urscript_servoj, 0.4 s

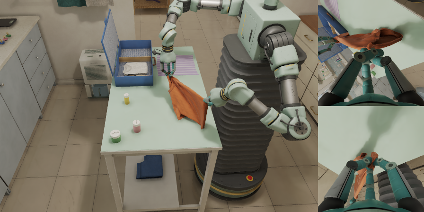R joints 94 15 -108 90 -108 85 23, 504 -25 1023, -2 4 -100, -91 -42 0, 0, tips 0 -4 147, 2 9 146, -11 2 149. L joints -12 52 5 143 -136 86 161, 331 226 1016, 38 -56 -74, -68 37 -63, 25, tips 0 -12 137, 0 24 135, 26 -1 128. Torso joints 496. Base. Camera 616 1196 1855, -4 -75 -66, -100 5 -1
servoj([1.6448, 0.2686, -1.8797, 1.5733, -1.8905, 1.4756, 0.4073]) # right
rq_move(254) # right
set_thumb([0.000, -0.004, 0.147]) # right
set_index([0.002, 0.009, 0.146]) # right
set_middle([-0.011, 0.002, 0.149]) # right
servoj([-0.2145, 0.9005, 0.0958, 2.5029, -2.3723, 1.5094, 2.8103]) # left
rq_move(211) # left
set_thumb([0.000, -0.012, 0.137]) # left
set_index([0.000, 0.024, 0.135]) # left
set_middle([0.026, -0.001, 0.128]) # left
set_torso([0.496])
set_base([0.000, 0.000, 0.0000])

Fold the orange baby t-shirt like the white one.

servoj([1.6456, 0.2664, -1.8807, 1.5674, -1.8902, 1.4781, 0.4024]) # right
rq_move(166) # right
set_thumb([0.000, 0.027, 0.123]) # right
set_index([-0.029, -0.017, 0.111]) # right
set_middle([0.031, -0.018, 0.109]) # right
servoj([-0.2454, 0.9018, 0.1165, 2.4776, -2.3495, 1.4882, 2.7791]) # left
rq_move(130) # left
set_thumb([0.000, 0.042, 0.147]) # left
set_index([0.037, -0.021, 0.147]) # left
set_middle([-0.038, -0.021, 0.147]) # left
set_base([0.000, 0.000, -0.0001])
